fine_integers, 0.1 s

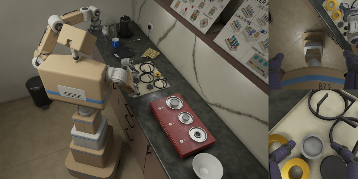R 524 -271 65, 54 -18 -82, -31 -95 0, 78, tips 0 -47 146, 0 47 146. L 347 -14 455, 0 0 -100, 0 -100 0, 126, tips 0 75 146, 0 -74 147. Base. Camera -925 -585 1333, 68 14 -72, 23 -97 3
52350,-27127,6542,28718,-4543,9050,7761,0,-4748,14575,0,4673,14650,34675,-1358,45497,-31394,3,30,12610,0,7457,14601,0,-7405,14655,0,0,0

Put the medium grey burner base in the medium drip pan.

52334,-27069,4866,28715,-4548,9061,7809,0,-4769,14575,0,4706,14650,34670,-1353,45495,-31404,3,14,12610,0,7457,14601,0,-7405,14655,0,-5,3
